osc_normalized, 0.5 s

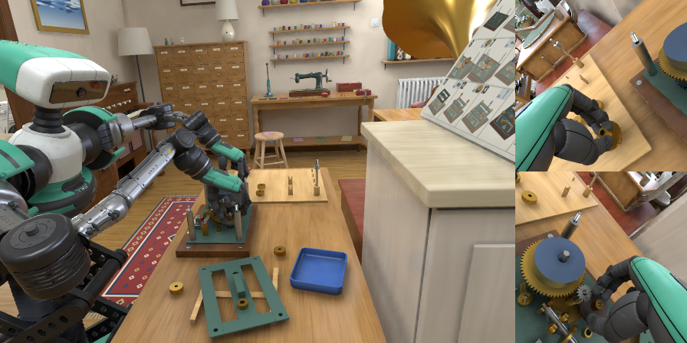R 548 -35 61, 0 0 -100, 94 33 0, 25, tips 15 26 124, 24 67 125, 6 67 125, -10 40 66, -21 39 60. L 531 191 54, 4 -2 -100, -99 11 -4, 5, tips 15 -36 124, 23 -55 125, 6 -57 125, -10 -43 56, -22 -42 51. Base. Camera 690 -790 435, -8 94 -33, 100 7 -6

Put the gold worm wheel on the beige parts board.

[0.000, 0.000, 0.000, 0.000, 0.000, 0.000, 0.67, -0.001, 0.025, 0.000, -0.001, -0.037, 0.000, -0.003, -0.050, 0.003, 0.000, 0.000, 0.000, 0.000, 0.000, 0.000, 0.000, 0.000, 0.000, 0.000, 0.000, 0.000, 0.86, -0.005, 0.101, 0.035, 0.010, -0.052, 0.017, 0.001, -0.068, 0.027, 0.000, 0.000, 0.000, 0.000, 0.000, 0.000, 0.000, 0.000, 0.000]
